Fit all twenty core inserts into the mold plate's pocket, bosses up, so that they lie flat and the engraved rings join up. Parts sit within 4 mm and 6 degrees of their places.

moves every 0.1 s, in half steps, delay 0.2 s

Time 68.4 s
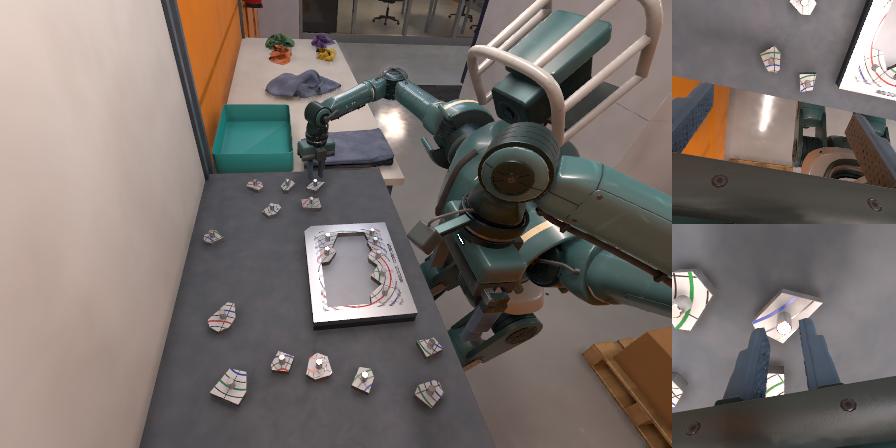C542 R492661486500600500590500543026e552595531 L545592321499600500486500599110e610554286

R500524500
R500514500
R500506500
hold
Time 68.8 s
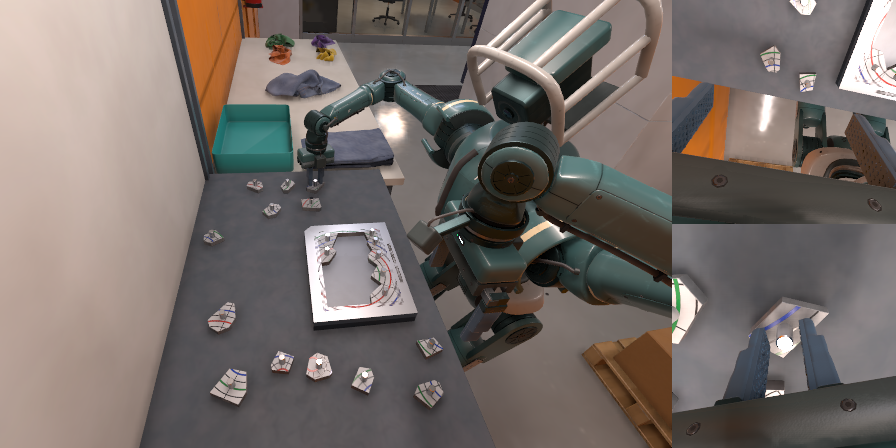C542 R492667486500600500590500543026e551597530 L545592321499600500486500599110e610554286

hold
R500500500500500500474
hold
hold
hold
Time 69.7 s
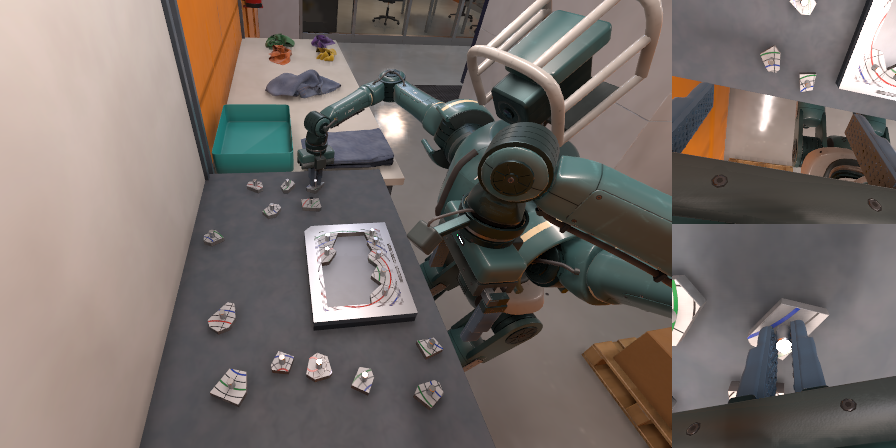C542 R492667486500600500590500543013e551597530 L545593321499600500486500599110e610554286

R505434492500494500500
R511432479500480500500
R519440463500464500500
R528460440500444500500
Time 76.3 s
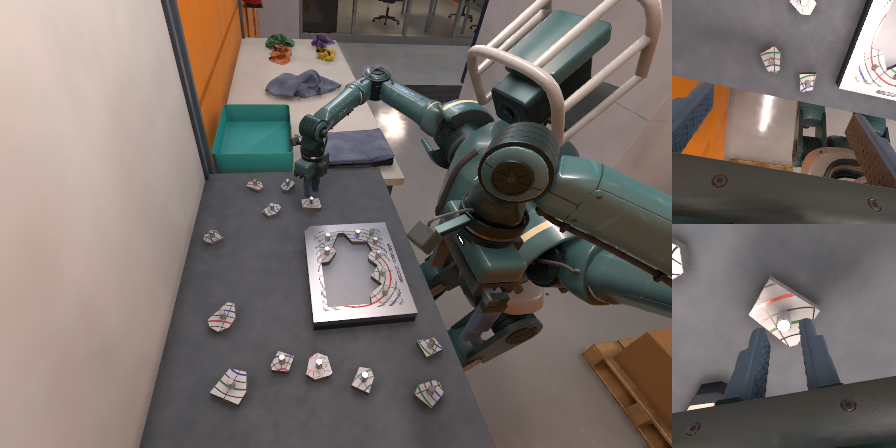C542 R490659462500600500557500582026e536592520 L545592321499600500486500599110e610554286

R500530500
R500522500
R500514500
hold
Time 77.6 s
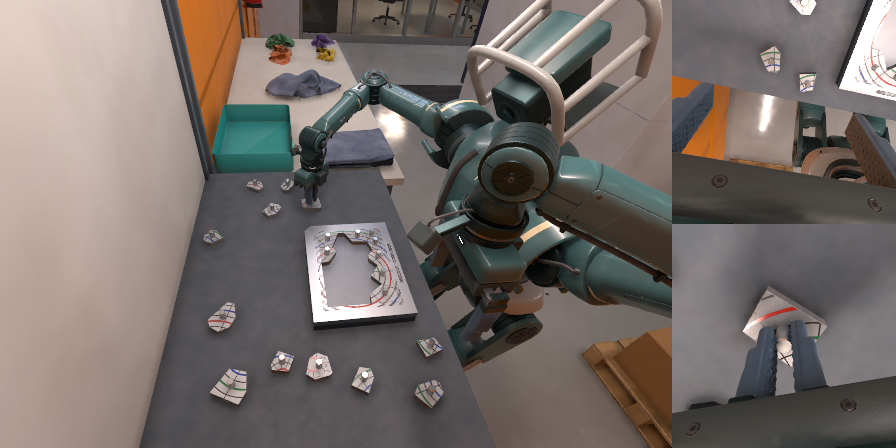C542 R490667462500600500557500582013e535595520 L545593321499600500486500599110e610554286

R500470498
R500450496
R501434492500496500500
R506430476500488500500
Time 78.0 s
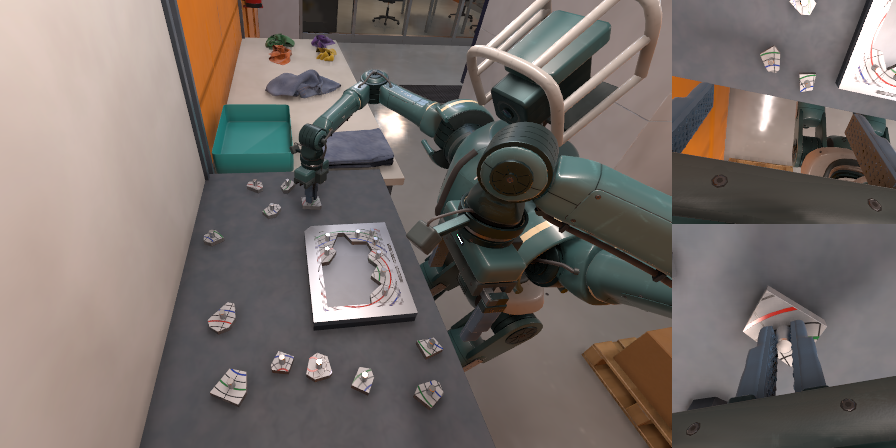C542 R490664462500600500557500582013e536594520 L545593321499600500486500599110e610554286

R511438457500478500500
R515458429500466502500e468474466
R520476407500456500500e455478451
R523490393500450500500e446482434
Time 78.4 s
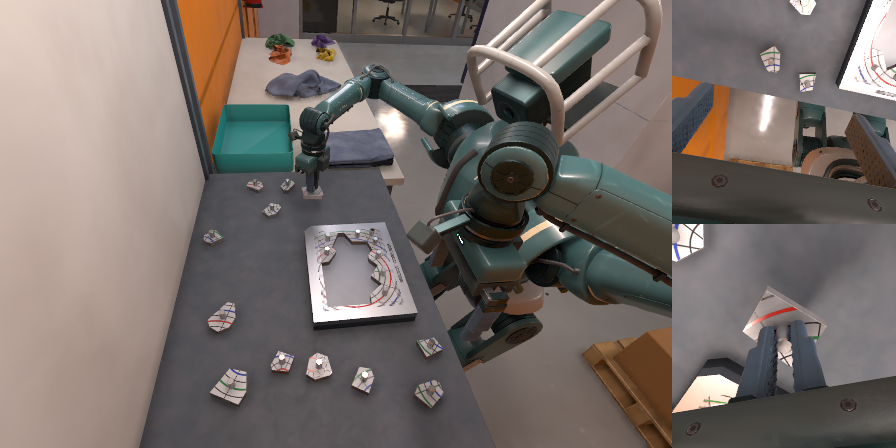C542 R491651456500600500550500587013e534590518 L545592321499600500486500599110e610554286

R526496388500446500500e445486424
R526498386500444500500e448490418
R526498386498444500500e452494410
R526496382498444500500e457496403
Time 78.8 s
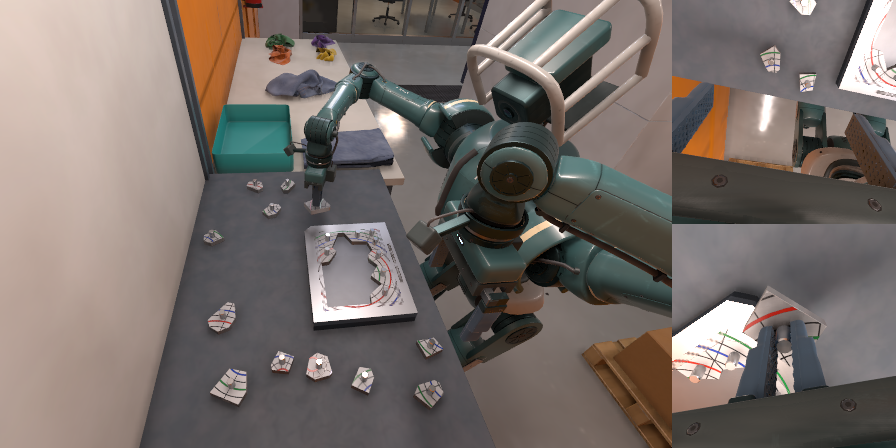C542 R496648434500600500514500599013e523586504 L545593321499600500486500599110e610554286

R526496384500444500500e463498397
R524498385500444502500e471500396
R524498387498446502500e479502394
R526496388498446500500e487506395
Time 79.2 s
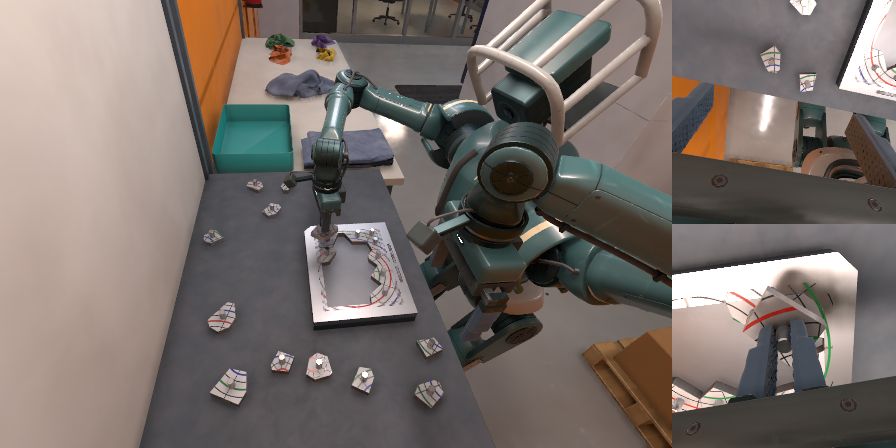C542 R502648408500600500471500596013e513585482 L545592321499600500486500599110e610554286

R526496390498446500500e495508393
R521498403500454502500e503508404
R515500425500464502500e507504426
R509508451498476500500
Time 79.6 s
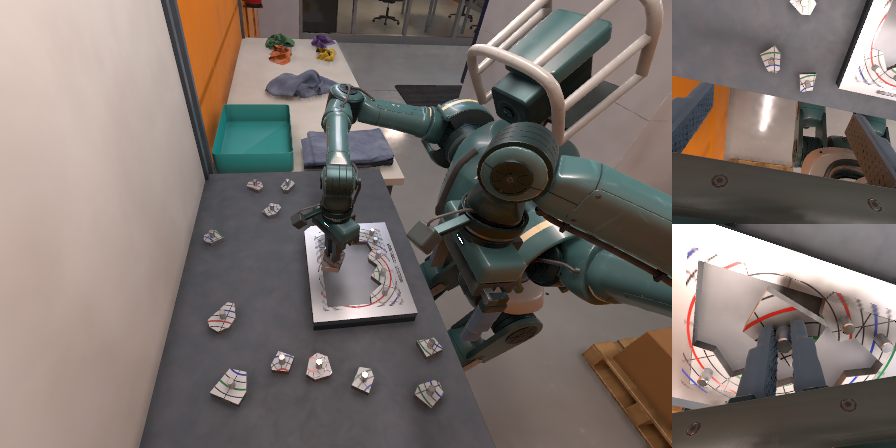C542 R507648383500600500434500575013e510586458 L545593321499600500486500599110e610554286

R504518472498486500500
R501528488
R500532498
R500526500500500500500
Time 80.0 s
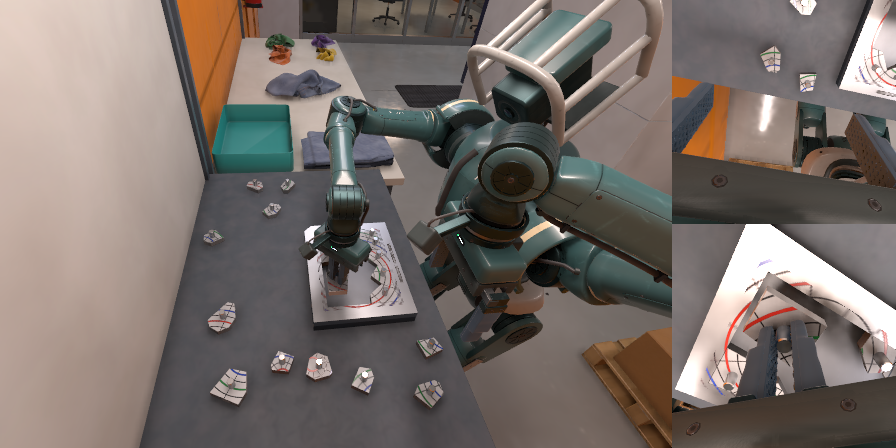C542 R510650371500600499420500561013e511588446 L545593321499600500486500599110e610554286

R500518502
R500508500
R500502500
hold
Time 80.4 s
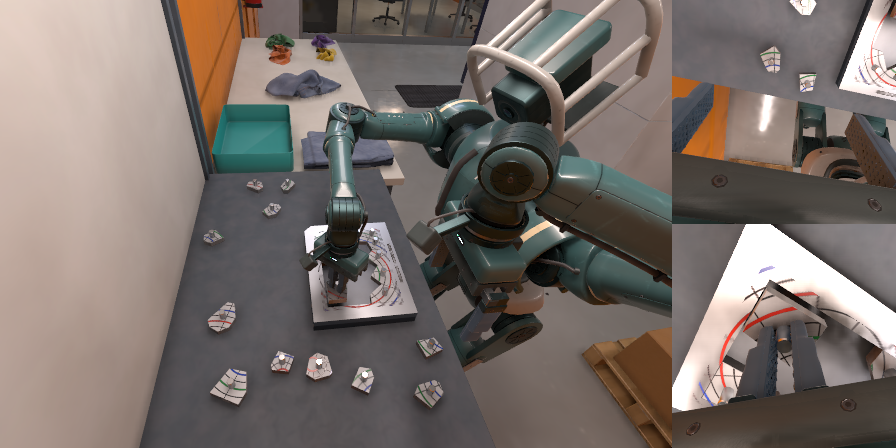C542 R510656370500600499420500560013e511591446 L545593321499600500486500599110e610554286

hold
R500502502
R500506502
R500510502
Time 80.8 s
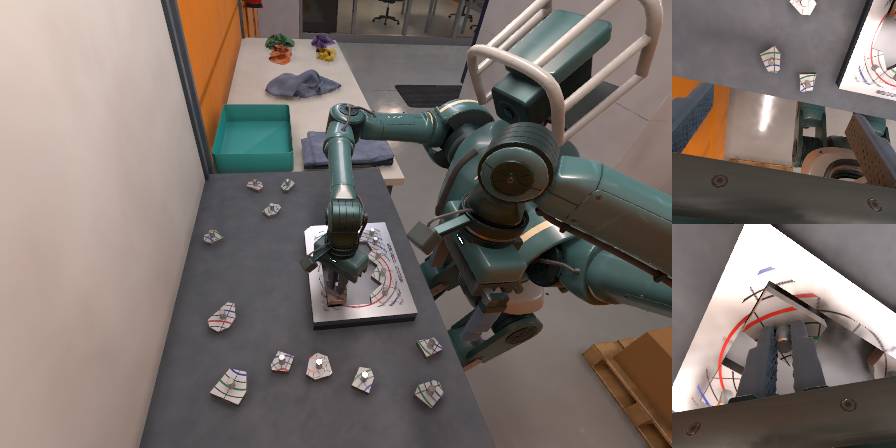C542 R510657370500600499420500560013e511592445 L545593321499600500486500599110e610554286

R500510500
R498512500
R498514498
R498514498
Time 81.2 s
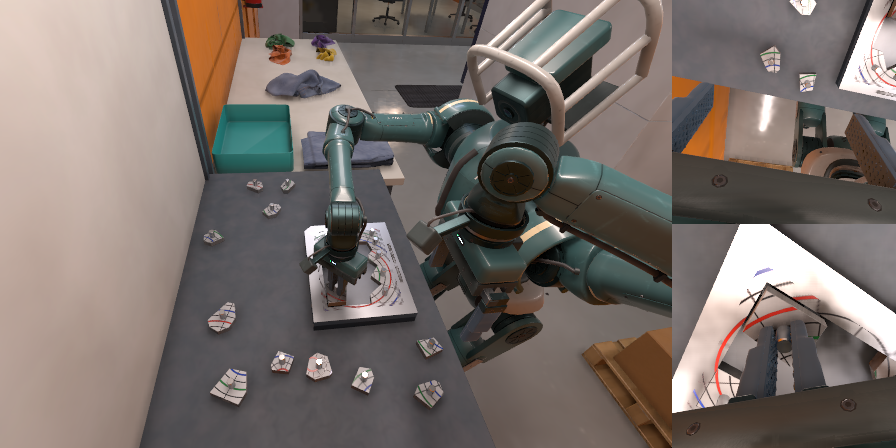C542 R510659371500600499420500560013e510593446 L545593321499600500486500599110e610554286

R500510498
R500504500
hold
R500500500
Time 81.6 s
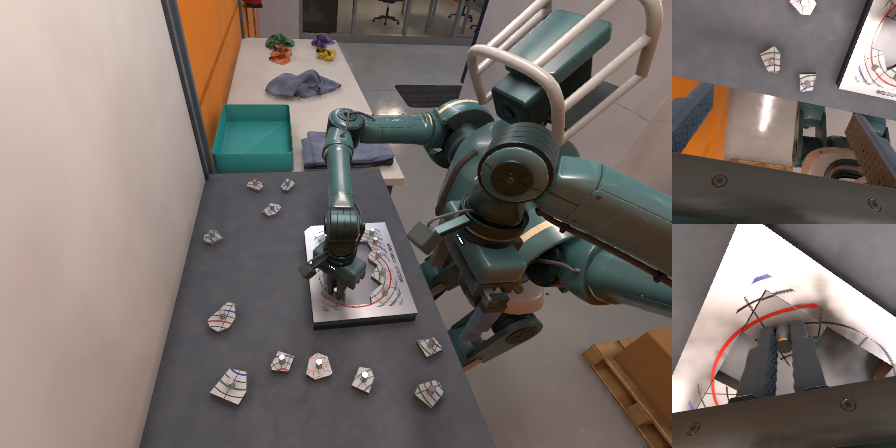C542 R509662370500600499420500560013e510595445 L545593321499600500486500599110e610554286

hold
R500502500500500500513
hold
hold
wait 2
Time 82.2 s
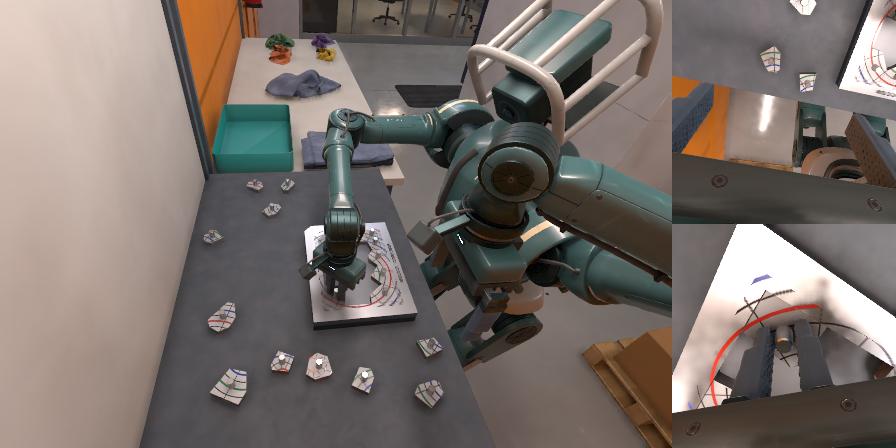C542 R509662370500600500420500560024e511595445 L545593321499600500486500599110e610554286

hold
R500488500
R500472500
R496456502500502502500
R487448507498504502500
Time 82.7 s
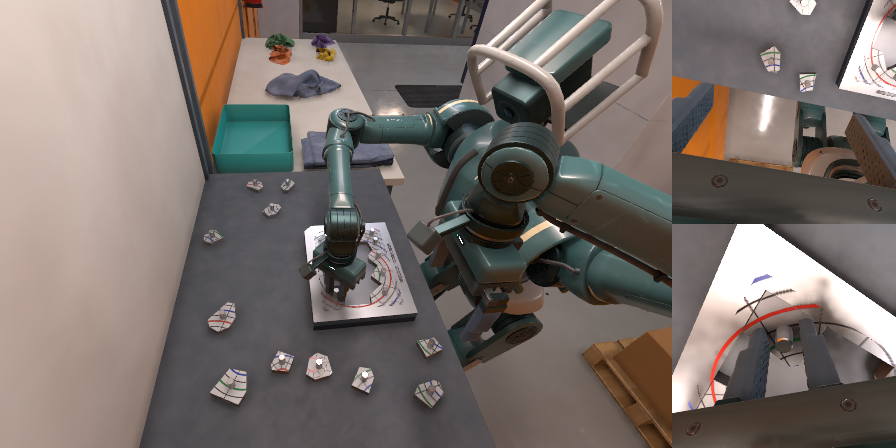C542 R509662370500600499420500560026e511594445 L545593321499600500486500599110e610554286

R469456518496508502500
R450470529496514504500
R425484541493522508500
R408494552491528509500
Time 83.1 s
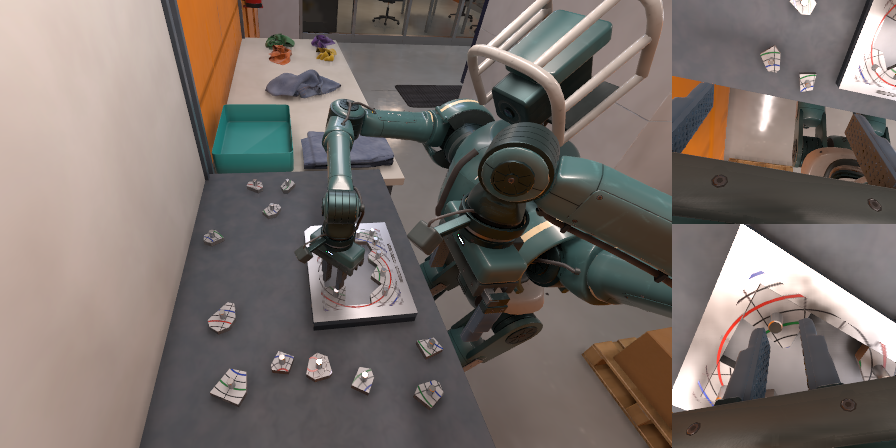C542 R506652372499600498422500563026e510590448 L545593321499600500486500599110e610554286

R400498557489528509500
R396500559489530511500
R394500559491532513500
R394500559493532514500e503498538
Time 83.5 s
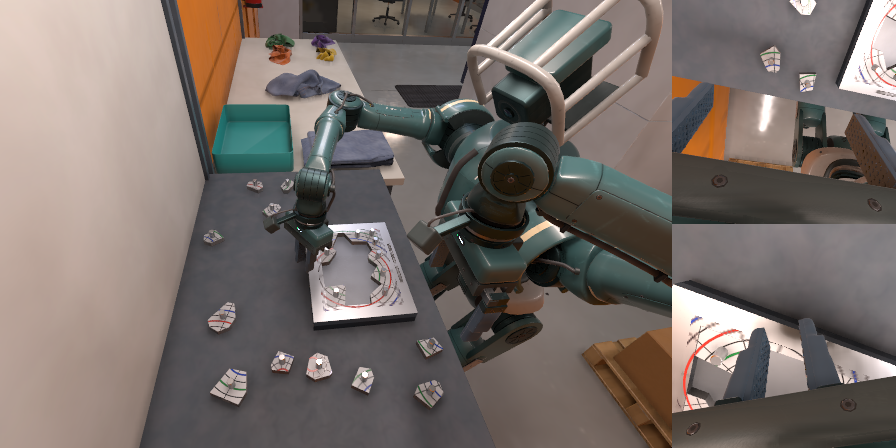C542 R487650383492599492435500576026e509589460 L545593321499600500486500599110e610554286

R396498559493530514500
R394498559493530514500
R396500559495530514500
R396500559495530516500
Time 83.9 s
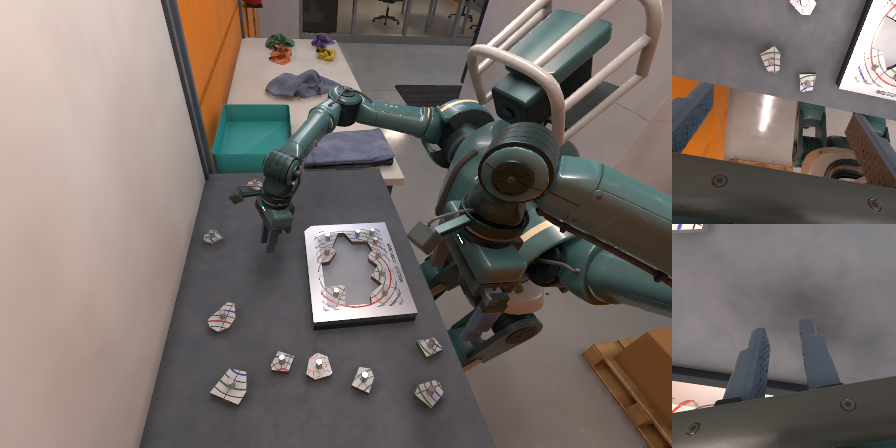C542 R464649396480597490455500590026e510590468 L545592321499600500486500599110e610554286

R396498559497530516500
R398500559497530516500
R410510550497526514500
R427522539499522512500
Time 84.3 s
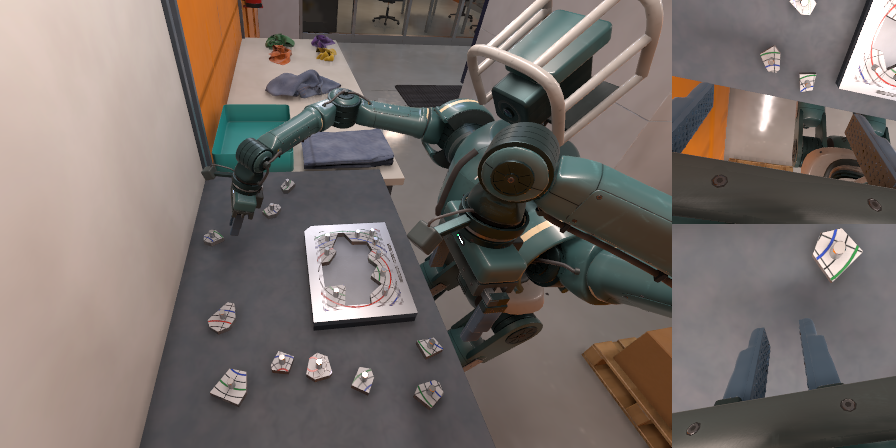C542 R441649409467594492477500597026e509592469 L545592321499600500486500599110e610554286

R450530527499516508500
R471534514500508504500
R488530503
R498524500
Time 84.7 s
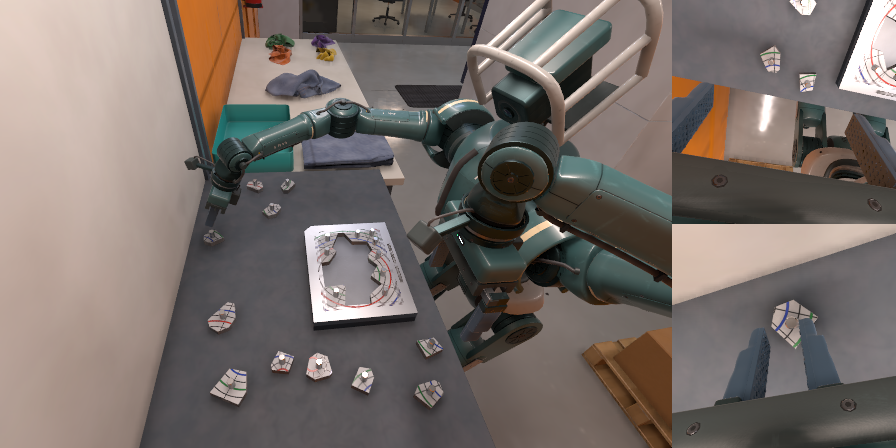C542 R424653419459591497494500600026e509597463 L545593321499600500486500599110e610554286

R500510500500500502500
R500504500
hold
hold
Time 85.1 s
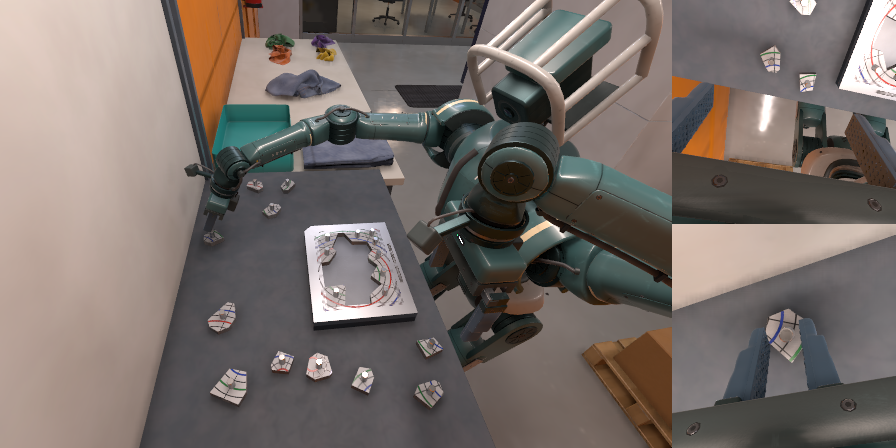C542 R423658419458591498495500600026e509600462 L545593321499600500486500599110e610554286

R500512498
R502524498
R502532498
R500532498
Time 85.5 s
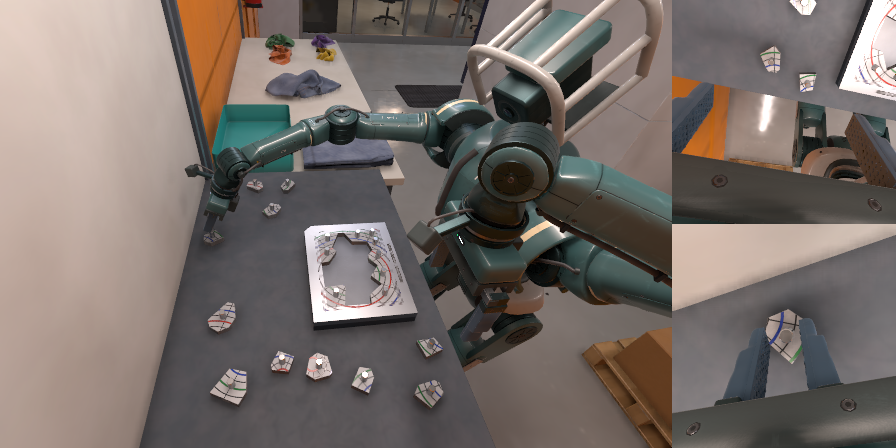C542 R423659419458591498495500600026e509600462 L545592321499600500486500599110e610554286

R500524500
R500514500
R500506500
hold
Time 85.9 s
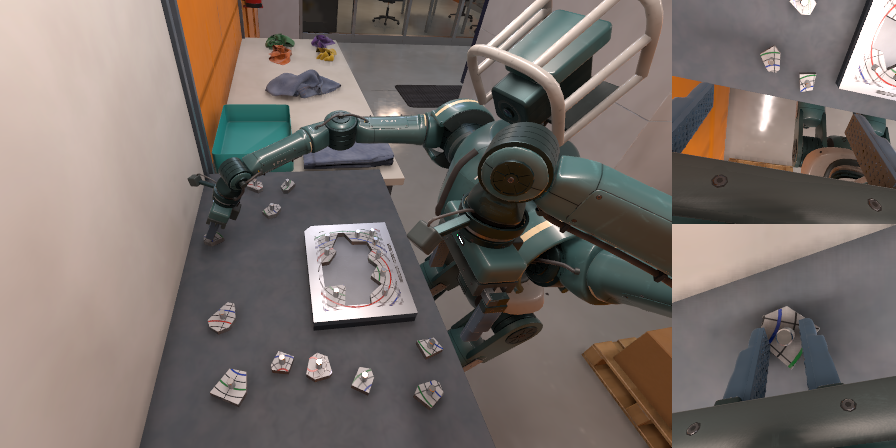C542 R423666419458591498495500600026e509604461 L545593321499600500486500599110e610554286

hold
R500500500500500500474
hold
hold
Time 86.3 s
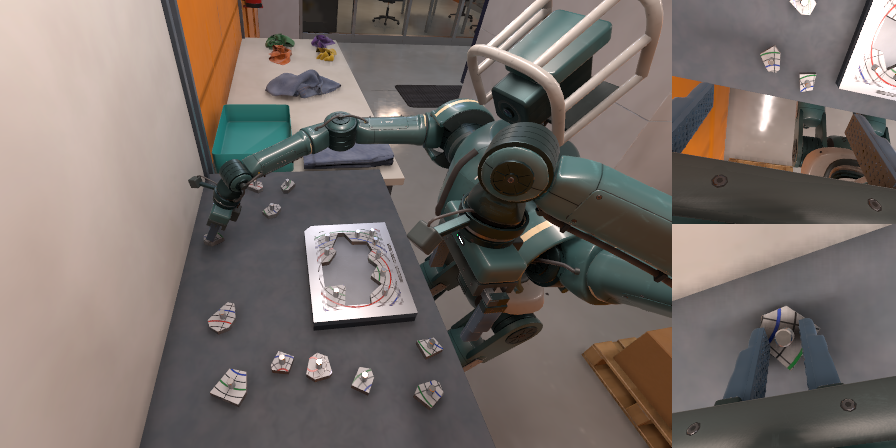C542 R423666419458591498495500600026e509604461 L545593321499600500486500599110e610554286

hold
R500496500
R500484500
R500468500
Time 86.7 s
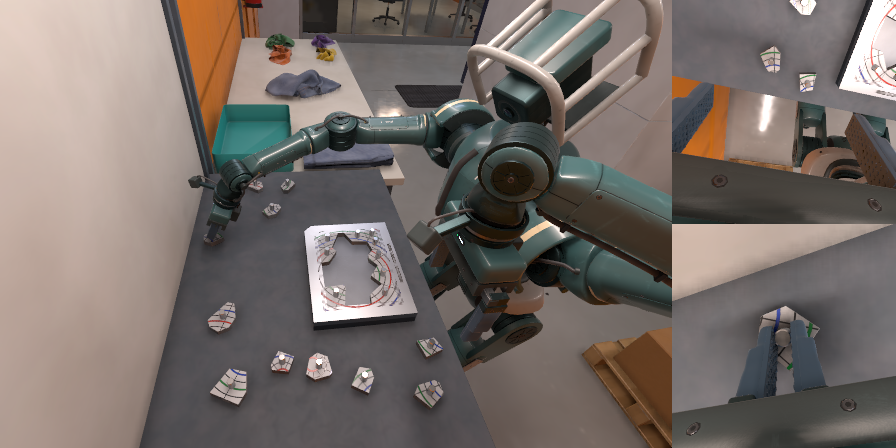C542 R423666419458591498495500600013e509604461 L545593321499600500486500599110e610554286

R502446498500502500500
R508432497500504500500
R527430490500512500500
R549440483500522500500
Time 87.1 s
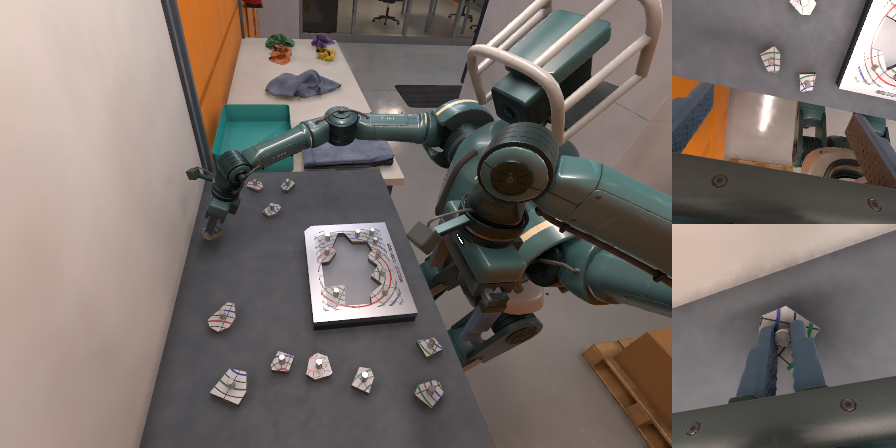C542 R423658419458591498496500600013e509601462 L545593321499600500486500599110e610554286

R574458471500532500500
R595478464500540500500
R609494459500546498500
R615500460500550498500
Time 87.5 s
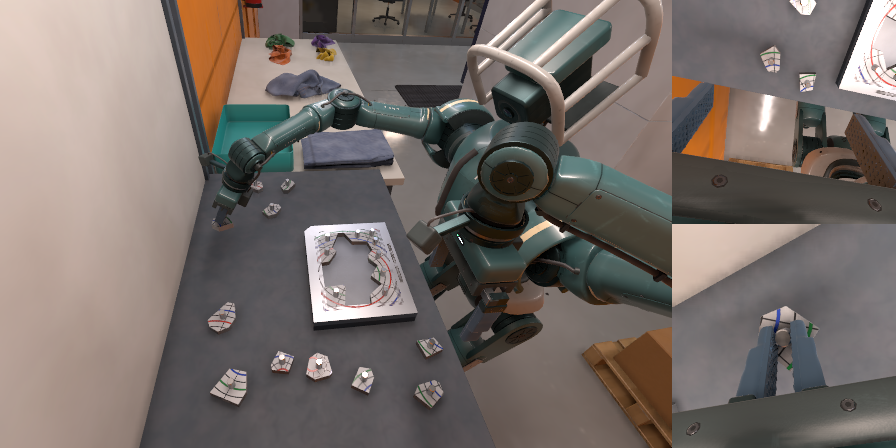C542 R436647414458590506515500599013e509591466 L545593321499600500486500599110e610554286

R617500458500550498500e502476468
R617500456500550498500e503480458
R617500458500550498500e503486452
R619500456500552500500
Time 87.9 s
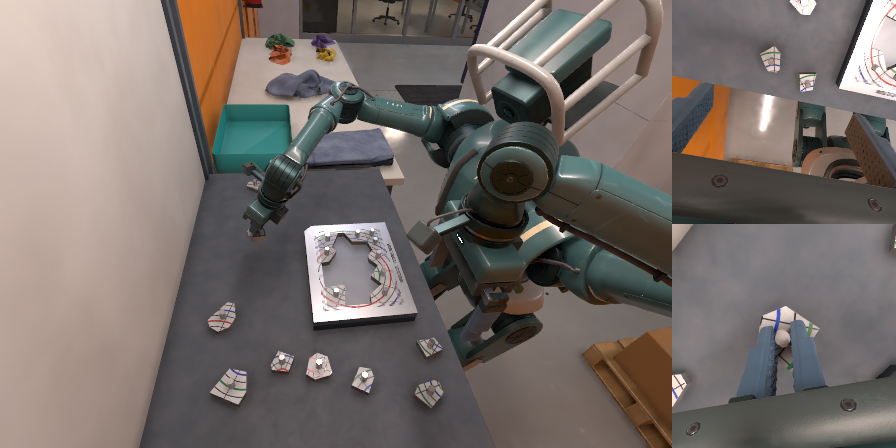C542 R461646405463591521550500587013e510585463 L545592321499600500486500599110e610554286

R619500456500552500500
R619502456500550498500
R619500456500550498500e514486437
R619500456500550498500e519482435
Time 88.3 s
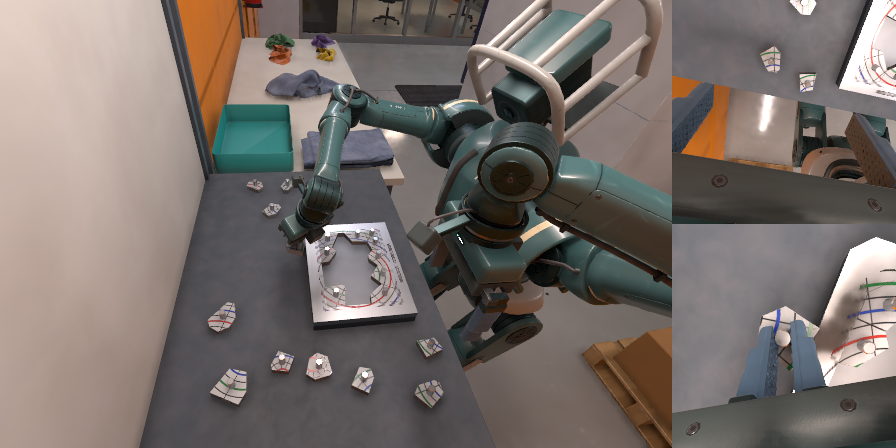C542 R487646396473590533579501562013e511583453 L545593321499600500486500599110e610554286

R619500456500552498500e525474434
R615500458500550498500e526478438
R603500463500544498500e522492447
R586502468500538498500
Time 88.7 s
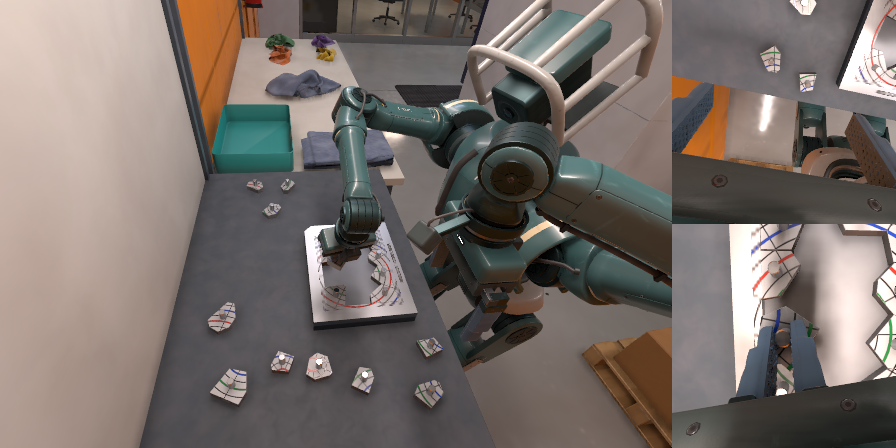C542 R512646387488590541596500528013e515579439 L545592321499600500486500599110e610554286

R562508476500528500500
R539516485500516500500
R519528493
R504534498500502498500
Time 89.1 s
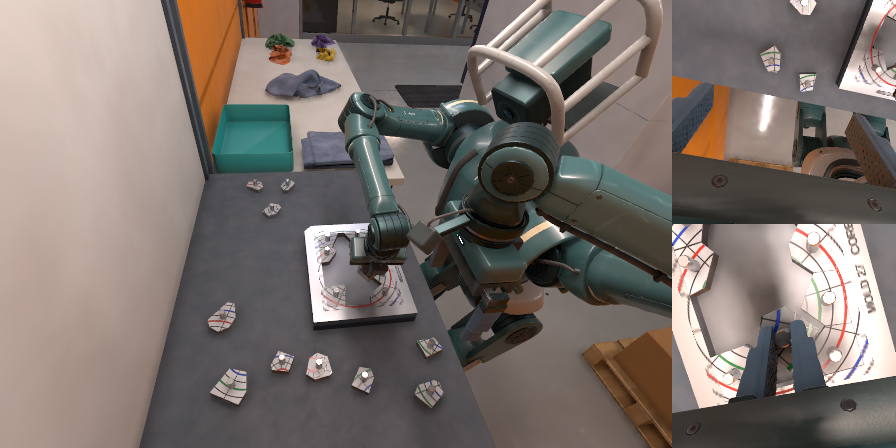C542 R529648381498590543600501503013e518579430 L545592321499600500486500599110e610554286

R500530500
R500520500
R502510500
hold
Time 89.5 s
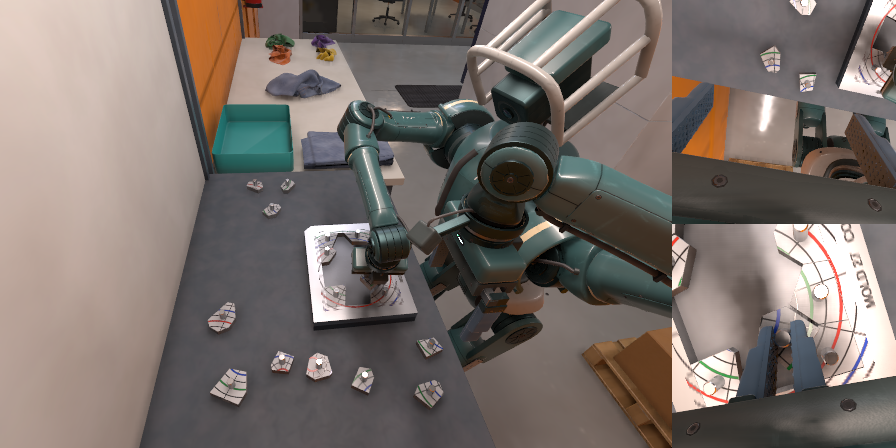C542 R530655380500590543600500501013e518583428 L545593321499600500486500599110e610554286

hold
hold
R498502500
R498508502
R500512502
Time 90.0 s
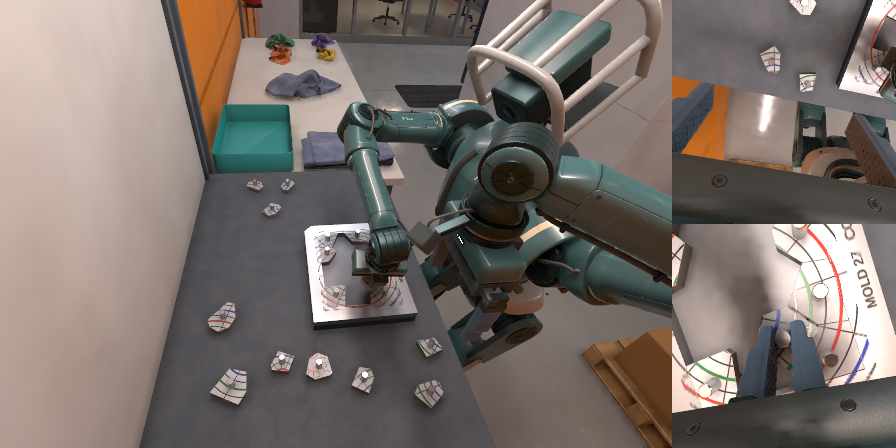C542 R530655380500590543600500502013e518584428 L545593321499600500486500599110e610554286

R500512500
R502514500
R502516500
R502514500
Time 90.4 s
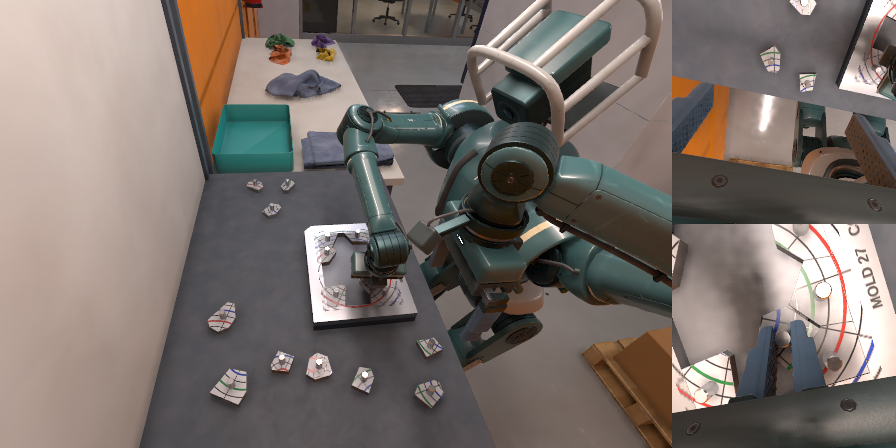C542 R530658381500590543600500502013e518585428 L545593321499600500486500599110e610554286

R502510498
hold
hold
R500502500498500500513
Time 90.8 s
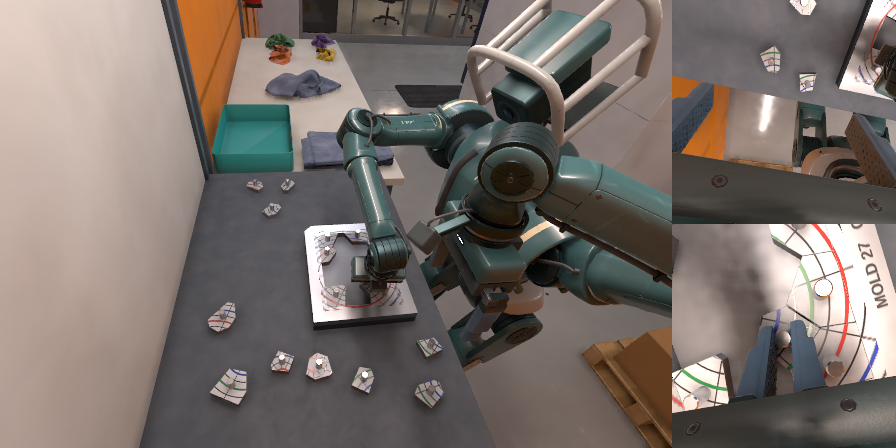C542 R530661381499590543600500502013e518587427 L545592321499600500486500599110e610554286

hold
R500502500
hold
hold
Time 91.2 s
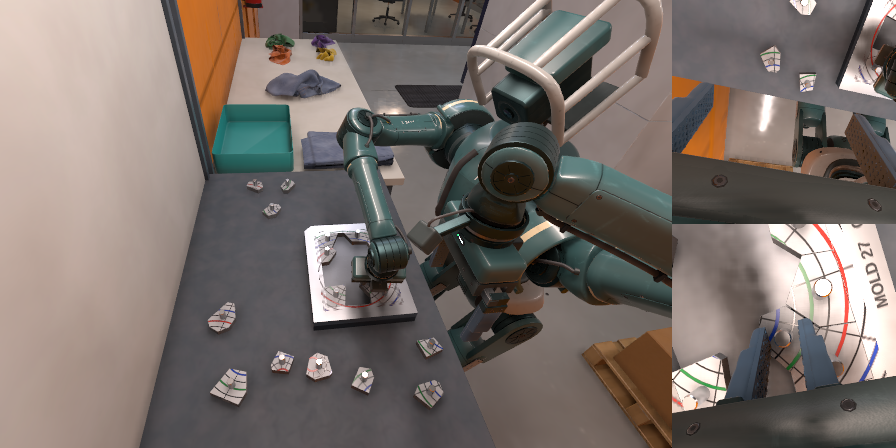C542 R530661380499590543600500502026e518587427 L545593321499600500486500599110e610554286

hold
R500486500
R500472502
R496458504
R491450509500502500500
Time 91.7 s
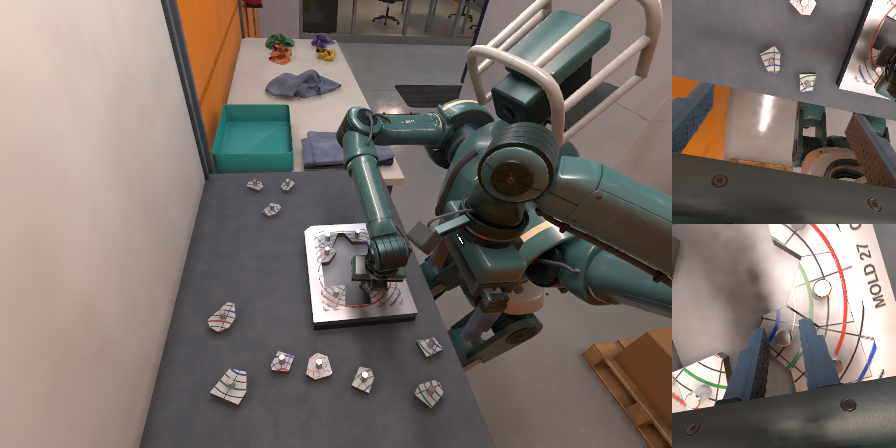C542 R530659381499591542600500502026e518586427 L545593321499600500486500599110e610554286

R476458524496506500500
R459472543492508499500
R440488562490512501500
R427496575488516501500
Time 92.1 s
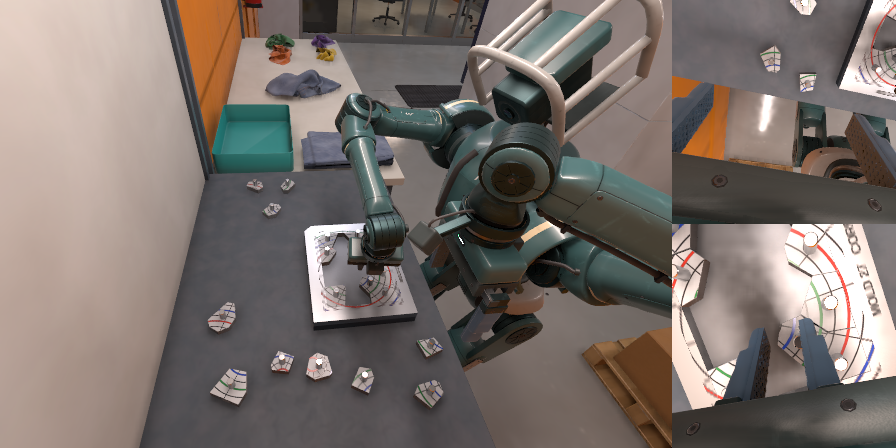C542 R526650384501592540600500499026e517581433 L545593321499600500486500599110e610554286

R418500583486516501500
R416502584484516501500
R414502586484518503500
R416502586486518503500e507502601
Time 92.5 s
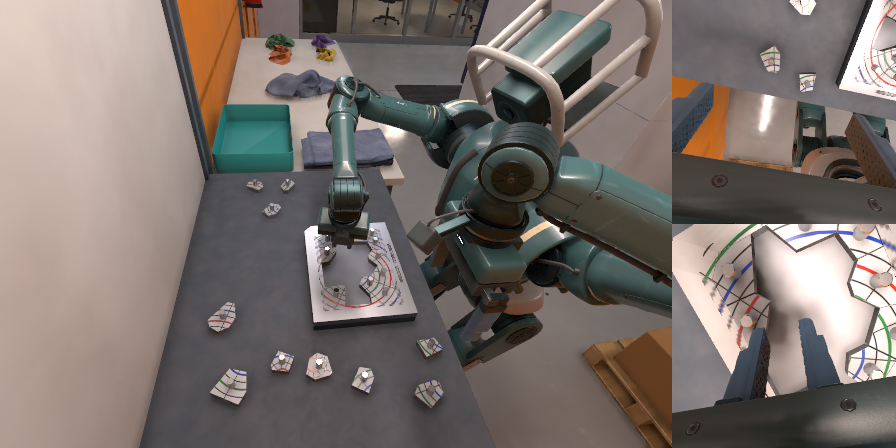C542 R510649401504595530599500488026e512579454 L545593321499600500486500599110e610554286

R416500584486516503500
R416500584486516505500
R416502584486518505500
R414500586488518505500
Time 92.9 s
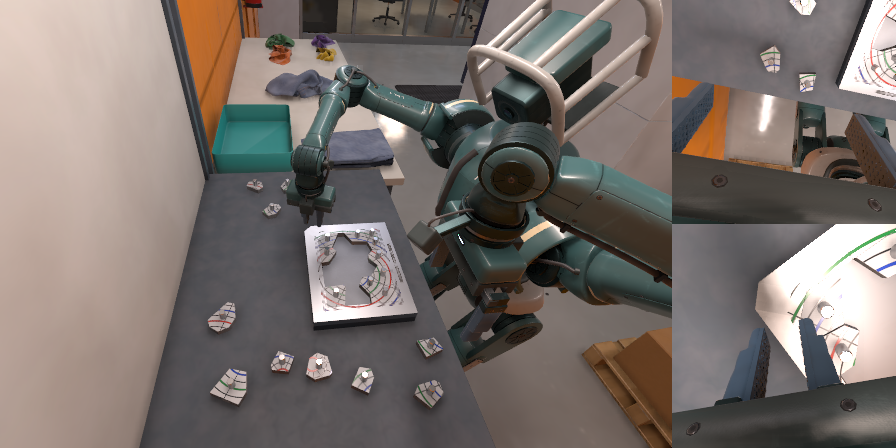C542 R491650420505598518597500474026e513580478 L545593321499600500486500599110e610554286

R416500584487516507500
R418502585485516507500
R427510573488514505500
R440520560492512505500
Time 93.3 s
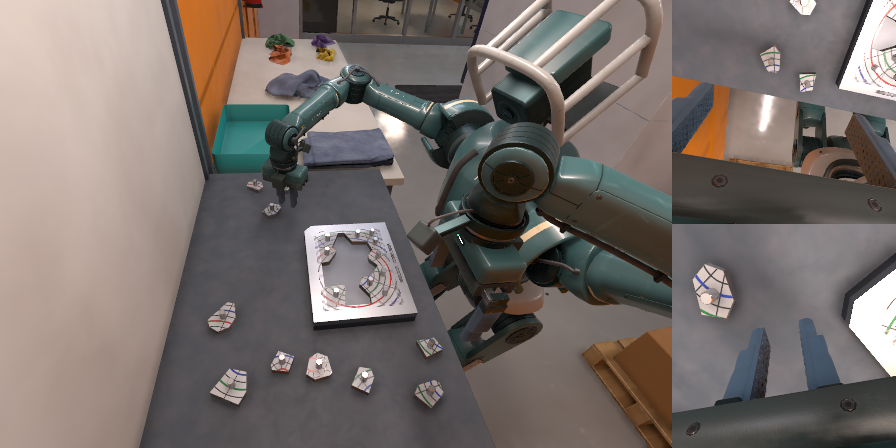C542 R473650439503600507592500462026e517584493 L545593321499600500486500599110e610554286

R459530539494508506500
R476534522496506504500e500510504
R489530509e498504498
R496522502e498506498
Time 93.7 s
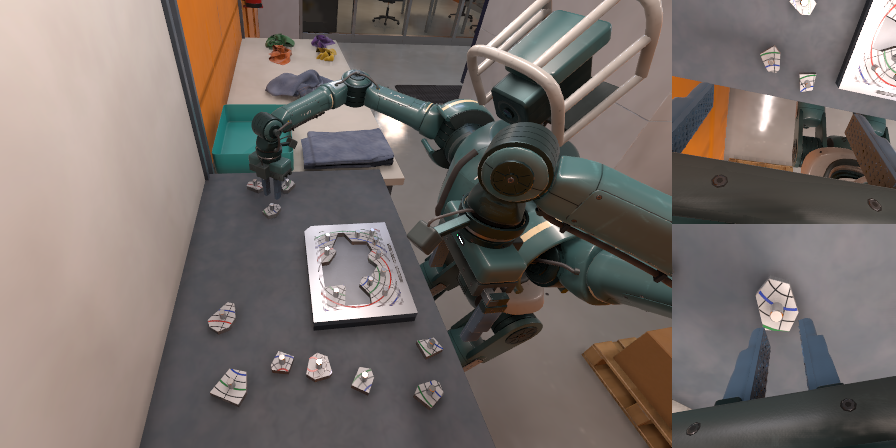C542 R461655451500600500589500454026e519589499 L545592321499600500486500599110e610554286

R500512500e498510500
Re498506500
hold
hold
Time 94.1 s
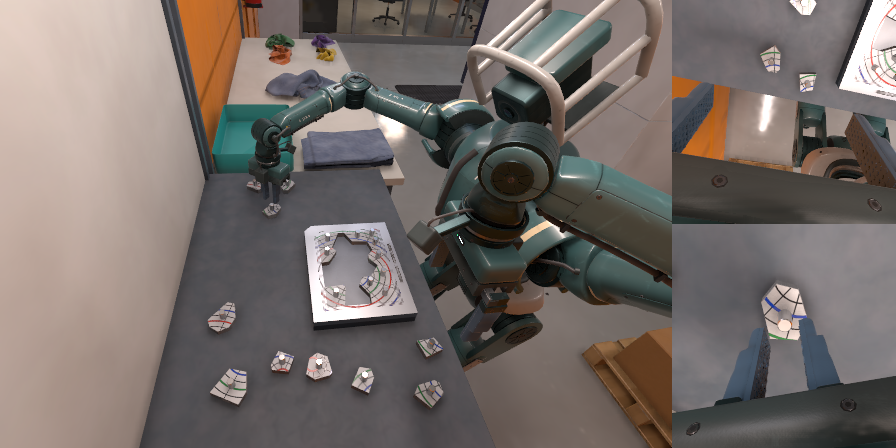C542 R461659452500600500589500454026e519591498 L545592321499600500486500599110e610554286

R500514498
R502526498
R500532498
R500530500
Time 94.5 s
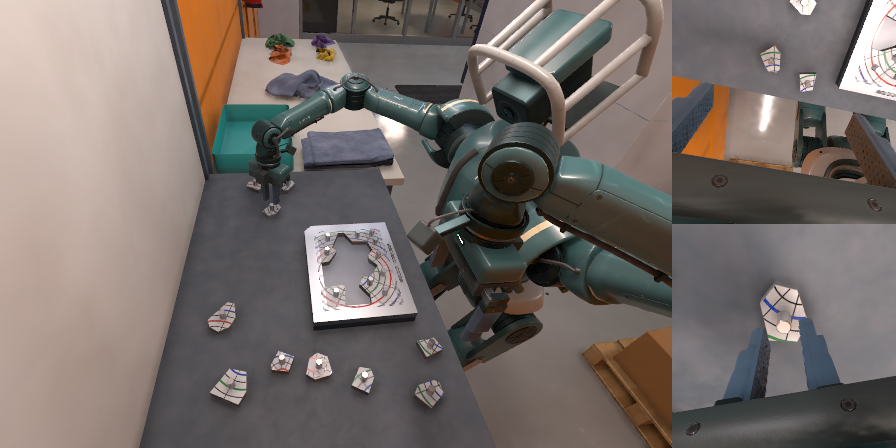C542 R461661452500600500589500454026e518591498 L545593321499600500486500599110e610554286

R500522500
R500514500
hold
hold
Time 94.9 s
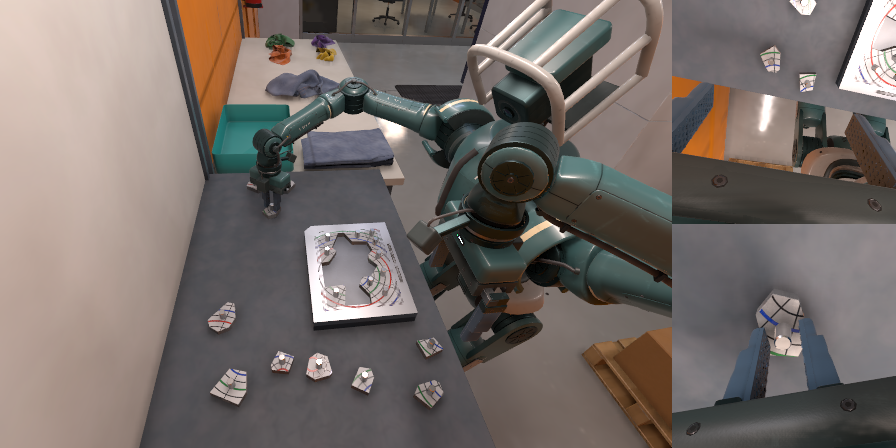C542 R461667452500600500589500454026e518594498 L545593321499600500486500599110e610554286

hold
R500500500500500500474
hold
hold
hold
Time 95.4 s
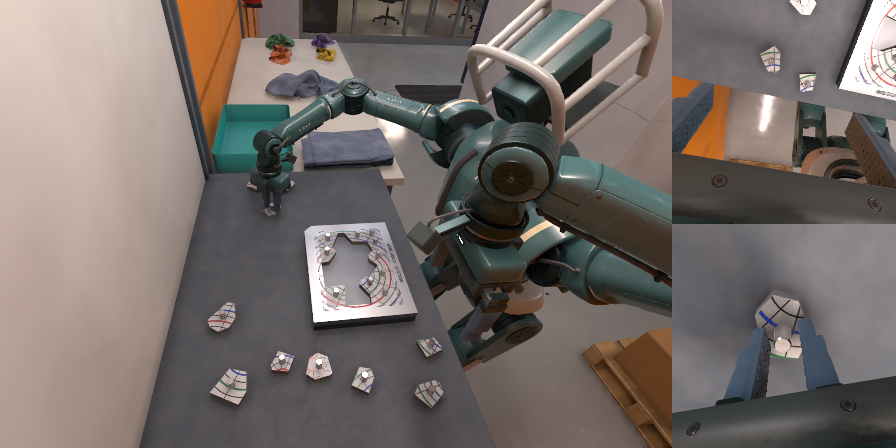C542 R461667451499600500589500454020e518594498 L545593321499600500486500599110e610554286

hold
hold
R500492500
R500480500
R500458498
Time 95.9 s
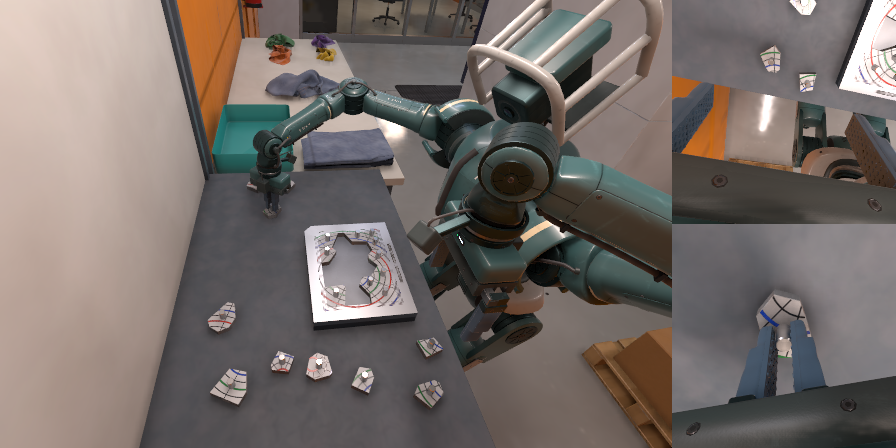C542 R461667452500600500589500454013e518594498 L545593321499600500486500599110e610554286

R502440498500498500500
R509432493500488500500
R519434483500472500500
R534446470500454500500e506472502
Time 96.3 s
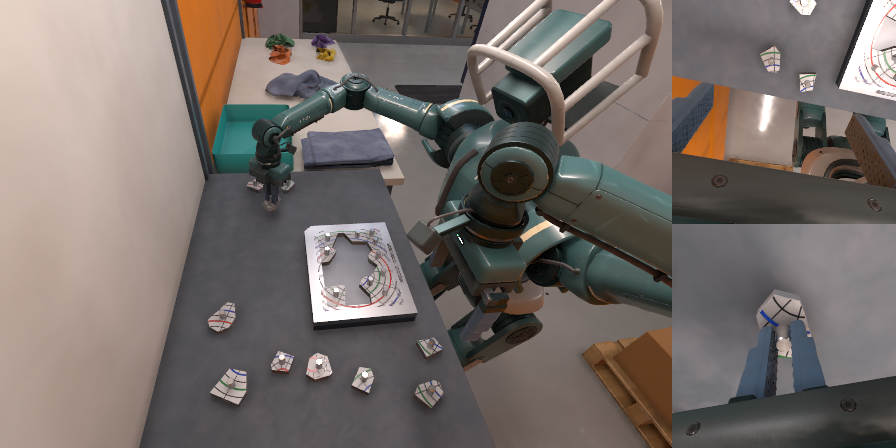C542 R461658451500600500590500456013e519591499 L545592321499600500486500599110e610554286

R549468457500436500500e504478500
R560484448502422500500e502486498
R564492444500414500500e498496496
R566498442500412500500e496498494
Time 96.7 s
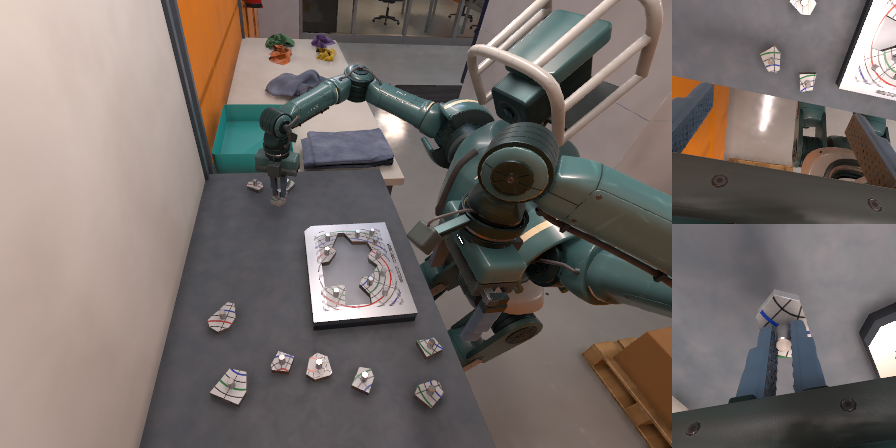C542 R470648444500600500600500494013e520586499 L545593321499600500486500599110e610554286

R568500443500412500500e493496485
R568500441500412500500
R568498441500410500500
R568498443500410498500
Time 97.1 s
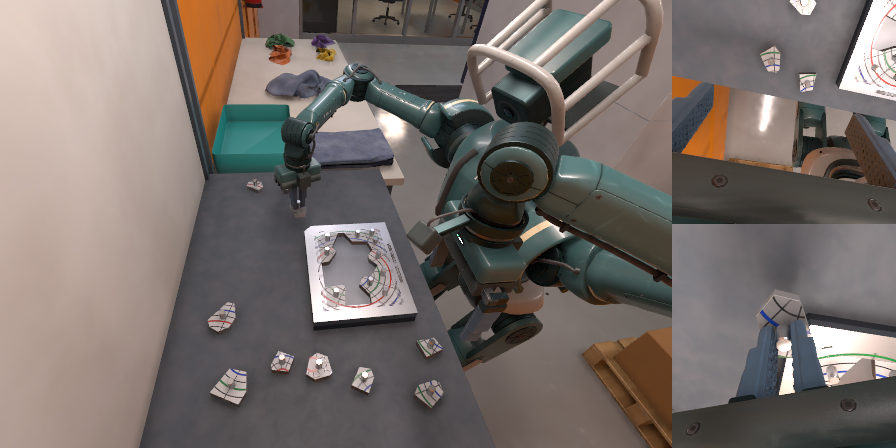C542 R484648431500600500581500558013e519585498 L545593321499600500486500599110e610554286

R566498444500410498500
R566498442500412500500e485496463
R568498441500410500500e485492459
R566498442500412500500e483498451
